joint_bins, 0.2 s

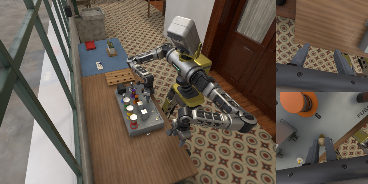R joints 68 24 -83 122 -108 99 135, 298 -37 98, -1 0 -100, -62 -79 1, 15. L joints 116 91 -107 119 -86 98 25, 324 403 208, 0 0 -100, -6 -100 0, 60. Torso joints 438. Base. Camera 697 768 1020, -27 -68 -69, -92 38 -2

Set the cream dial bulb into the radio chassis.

128 128 128 128 128 128 129 61 128 128 128 128 128 128 128 139 128 128 128 128
